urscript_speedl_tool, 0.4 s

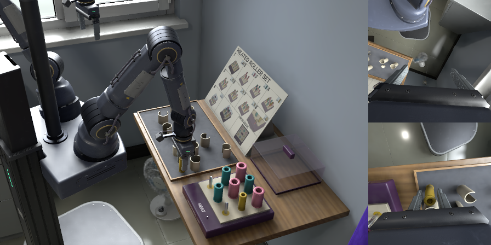R 16 1117 1224, 0 100 0, -35 0 94, 37. L -369 791 1654, 0 100 0, -62 0 78, 110. Base. Camera 1161, 1 60 80, 100 -2 0

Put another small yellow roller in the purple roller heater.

speedl(in_tool([-0.001, 0.000, 0.002, 0.00, 0.00, 0.00]), a=5) # right
rq_move(217) # right
speedl(in_tool([0.000, 0.000, 0.000, 0.00, 0.00, 0.00]), a=5) # left
rq_move(0) # left
set_base([0.000, 0.000, 0.000])
